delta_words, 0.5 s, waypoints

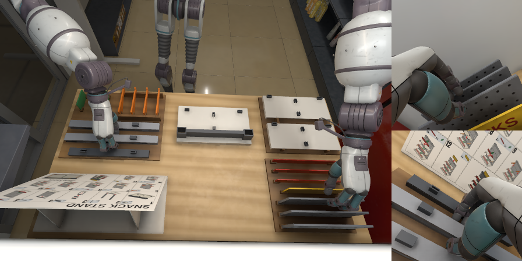R -280 748 352, 0 100 0, -1 0 -100, 34, tips 22 31 153, 30 86 155, 6 84 153. L 445 645 121, -1 95 -32, 1 32 95, 15, tips 22 -40 153, 30 -76 155, 6 -76 154. Base. Camera 1639, 4 89 46, 100 -4 0

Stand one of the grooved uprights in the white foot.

R down 3 tipaway 0 close 10t500505500i500495500m500495502 L near 1 close 1t500500500i500500500m500500500 B500500500
